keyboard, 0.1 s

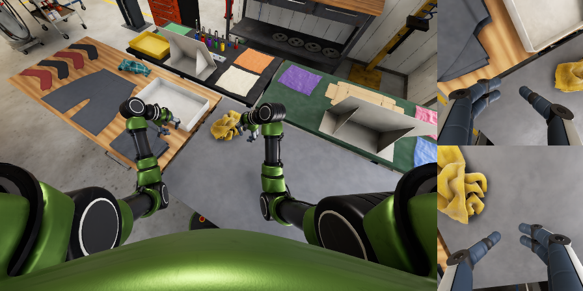R 136 661 405, 0 100 0, 82 -1 -57, 30, tips 0 -24 145, 12 23 147, -12 23 146. L -242 661 444, 9 99 9, 90 -12 41, 30, tips 0 24 145, 12 -23 146, -12 -23 147. Base. Head 0 62. Camera 1644, 0 88 47, 100 0 0

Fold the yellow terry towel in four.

R> x1 B 1 -1 0.8
